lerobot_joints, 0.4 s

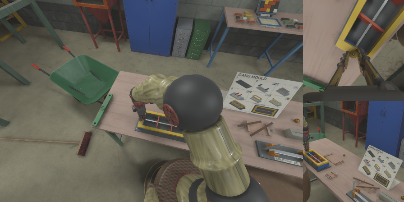R joints -49 10 36 97 0 37 -79, 365 391 92, 0 0 -100, -78 -62 0, 27. Torso joints 259. Base. Camera 41 217 876, 51 16 -85, 30 -95 0
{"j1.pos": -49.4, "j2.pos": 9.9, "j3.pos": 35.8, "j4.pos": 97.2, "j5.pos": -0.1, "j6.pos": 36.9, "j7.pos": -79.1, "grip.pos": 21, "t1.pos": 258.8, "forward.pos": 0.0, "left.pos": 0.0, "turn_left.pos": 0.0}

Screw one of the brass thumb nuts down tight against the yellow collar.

{"j1.pos": -49.2, "j2.pos": 9.8, "j3.pos": 35.8, "j4.pos": 97.2, "j5.pos": 0.3, "j6.pos": 36.9, "j7.pos": -41.6, "grip.pos": 13, "t1.pos": 258.8, "forward.pos": -0.1, "left.pos": 0.1, "turn_left.pos": 0.0}
